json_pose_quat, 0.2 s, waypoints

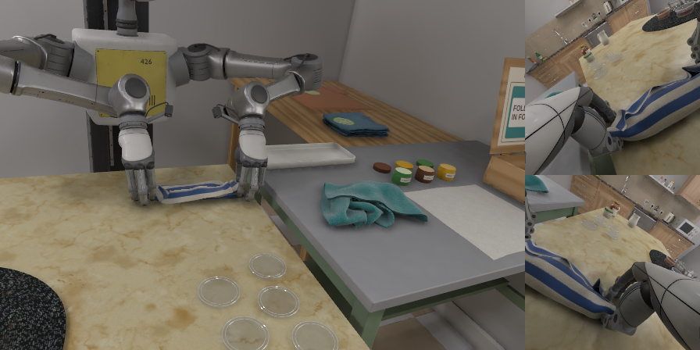R 609 -78 776, 2 9 -100, 98 -21 0, 31, tips 15 26 134, 24 64 136, 7 82 135, -11 64 132. L 656 144 777, -1 -8 -100, -98 21 -1, 30, tips 15 -29 135, 25 -66 136, 7 -85 135, -11 -64 132. Base. Camera 1417 -284 1245, -76 48 -44, 48 87 13
{"right": {"position": [0.609, -0.078, 0.776], "rotation": [0.026, -0.776, -0.629, -0.035], "gripper": 0.031, "thumb": [0.015, 0.026, 0.134], "index": [0.024, 0.064, 0.136], "middle": [0.007, 0.082, 0.135], "ring": [-0.011, 0.064, 0.132]}, "left": {"position": [0.656, 0.144, 0.777], "rotation": [0.030, 0.628, -0.777, 0.030], "gripper": 0.030, "thumb": [0.015, -0.029, 0.135], "index": [0.025, -0.066, 0.136], "middle": [0.007, -0.085, 0.135], "ring": [-0.011, -0.064, 0.132]}, "base": [0.000, 0.000, 0.000]}

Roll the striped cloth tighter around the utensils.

{"right": {"position": [0.609, -0.078, 0.775], "rotation": [0.029, -0.776, -0.629, -0.033], "gripper": 0.023, "thumb": [0.016, 0.030, 0.134], "index": [0.024, 0.058, 0.136], "middle": [0.006, 0.078, 0.135], "ring": [-0.011, 0.058, 0.132]}, "left": {"position": [0.655, 0.144, 0.773], "rotation": [0.033, 0.629, -0.777, 0.028], "gripper": 0.020, "thumb": [0.016, -0.035, 0.135], "index": [0.025, -0.060, 0.136], "middle": [0.007, -0.080, 0.135], "ring": [-0.011, -0.058, 0.132]}}
